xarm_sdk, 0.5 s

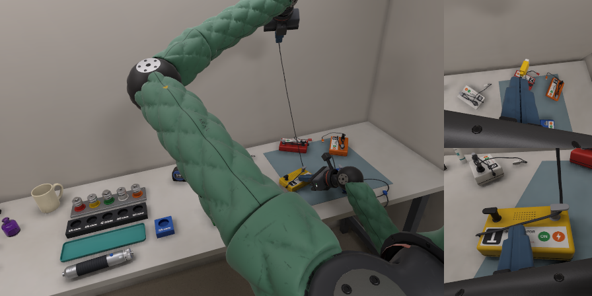R 813 -104 44, 78 44 -44, 49 -87 1, 0. L 968 -63 565, 61 -22 -76, -33 -94 0, 0. Camera -66 406 845, 82 -18 -54, -26 -96 -8
right.set_servo_cartesian([813.0, -104.4, 44.1, 179.1, -63.9, 30.3])
right.set_gripper_position(0)
left.set_servo_cartesian([967.7, -63.2, 565.5, 179.8, -40.6, -19.3])
left.set_gripper_position(0)

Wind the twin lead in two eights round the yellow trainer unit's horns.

right.set_servo_cartesian([813.3, -103.4, 36.0, 179.7, -62.7, 29.8])
right.set_gripper_position(3)
left.set_servo_cartesian([846.4, -18.7, 566.8, 179.7, -37.6, -19.2])
